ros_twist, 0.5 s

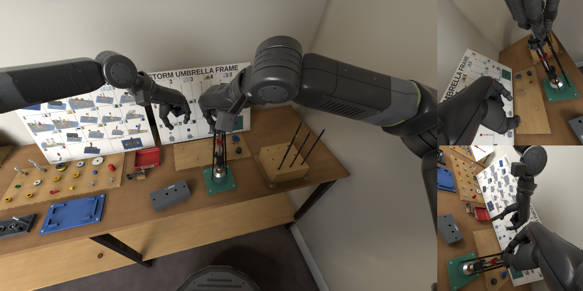R 451 16 291, 20 -1 -98, 57 82 11, 0, tips 15 40 124, 16 54 126, 7 44 67, -10 42 59, -22 40 54. L 537 140 222, 0 0 -100, -57 82 0, 20, tips 15 -22 124, 15 -71 125, 6 -44 75, -10 -41 66, -21 -39 59. Base. Head 1 44. Camera 111 2 594, 67 1 -74, 2 -100 0

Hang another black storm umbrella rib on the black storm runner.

right_twist: {linear: {x: 0.009, y: -0.001, z: 0.002}, angular: {x: 0.00, y: 0.00, z: 0.00}}
right_gripper: {position: 0.000}
right_thumb: {thumb_x: 0.000, thumb_y: 0.000, thumb_z: 0.000}
right_index: {index_x: 0.000, index_y: 0.000, index_z: 0.000}
right_middle: {middle_x: 0.000, middle_y: 0.000, middle_z: 0.000}
right_ring: {ring_x: 0.000, ring_y: 0.000, ring_z: 0.000}
right_little: {little_x: 0.000, little_y: 0.000, little_z: 0.000}
left_twist: {linear: {x: 0.000, y: 0.000, z: 0.000}, angular: {x: 0.00, y: 0.00, z: 0.00}}
left_gripper: {position: 0.020}
left_thumb: {thumb_x: 0.000, thumb_y: 0.000, thumb_z: 0.000}
left_index: {index_x: 0.000, index_y: 0.000, index_z: 0.000}
left_middle: {middle_x: 0.000, middle_y: 0.000, middle_z: 0.000}
left_ring: {ring_x: 0.000, ring_y: 0.000, ring_z: 0.000}
left_little: {little_x: 0.000, little_y: 0.000, little_z: 0.000}
cmd_vel: {linear: {x: 0.000, y: 0.000}, angular: {z: 0.000}}
head: {pan: 0.00, tilt: 0.00}
